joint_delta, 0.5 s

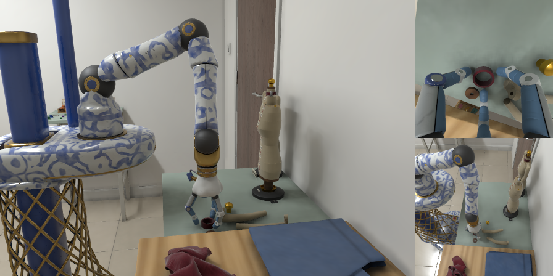R joints 8 60 -25 117 77 22 -97, 383 -192 21, 0 0 -100, 100 0 0, 54, tips 0 -35 147, 30 18 147, -30 18 147. Torso joints 590. Base. Camera 260 -1120 533, 13 96 -26, 99 -14 -2

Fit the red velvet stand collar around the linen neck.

R505506506496507495493490t500505500i495497500m505497500 B500500500
